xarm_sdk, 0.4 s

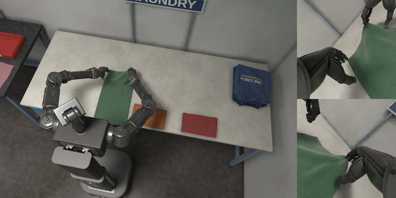R 705 -104 871, 32 13 -94, 87 35 34, 58, tips 12 4 104, 18 76 105, 3 74 105, -11 75 103, -23 74 92. L 656 89 884, 9 -2 -100, -97 24 -9, 55, tips 12 -5 105, 18 -73 105, 3 -73 105, -11 -74 102, -24 -75 92. Base. Camera -289 -410 2467, 45 6 -89, 18 -98 2
right.set_servo_cartesian([704.7, -104.0, 870.8, 160.0, 0.0, 112.2])
right.set_gripper_position(612)
right.move_thumb(12.2, 4.4, 104.4)
right.move_index(17.8, 76.2, 104.8)
right.move_middle(3.5, 74.0, 104.8)
right.move_ring(-11.0, 74.5, 102.6)
right.move_little(-22.5, 74.4, 91.8)
left.set_servo_cartesian([656.0, 89.0, 883.8, -174.8, 0.1, -103.8])
left.set_gripper_position(579)
left.move_thumb(12.2, -5.5, 104.6)
left.move_index(17.8, -72.8, 105.3)
left.move_middle(3.0, -73.3, 105.2)
left.move_ring(-10.5, -73.6, 102.5)
left.move_little(-23.5, -75.1, 91.7)
base.move(0.0, 0.0, 0.0)

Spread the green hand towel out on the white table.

right.set_servo_cartesian([712.3, -116.9, 845.4, 160.0, 0.1, 112.2])
right.set_gripper_position(638)
right.move_thumb(12.3, 3.1, 104.4)
right.move_index(16.8, 76.7, 105.7)
right.move_middle(4.5, 76.0, 104.8)
right.move_ring(-11.0, 75.7, 102.5)
right.move_little(-23.4, 76.8, 91.0)
left.set_servo_cartesian([655.9, 89.0, 883.9, -174.8, 0.1, -103.8])
left.set_gripper_position(583)
left.move_thumb(12.3, -5.2, 104.6)
left.move_index(17.8, -72.7, 105.3)
left.move_middle(3.1, -73.5, 105.3)
left.move_ring(-10.5, -73.8, 102.5)
left.move_little(-23.4, -75.1, 91.8)
base.move(0.1, 0.0, 0.0)
